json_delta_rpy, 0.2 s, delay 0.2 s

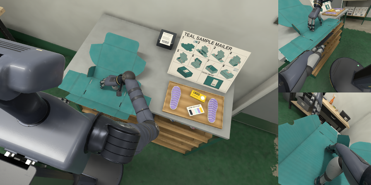R 448 -14 835, 1 3 -100, -2 100 3, 96, tips 15 -10 122, 21 106 124, 4 107 125, -13 107 122, -28 104 102. L 189 234 841, -38 -31 -87, -79 59 14, 29, tips 55 -104 74, 27 -143 97, 4 -153 102, -17 -142 101, -39 -121 88. Base. Camera -39 -268 1856, 46 7 -88, 32 -94 10

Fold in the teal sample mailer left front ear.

{"right": {"grip": 0.90}, "left": {"position": {"x": 16.2, "y": 1.3, "z": 19.6}, "rotation": {"roll": -0.6, "pitch": 0.7, "yaw": -0.5}, "grip": 0.30}}
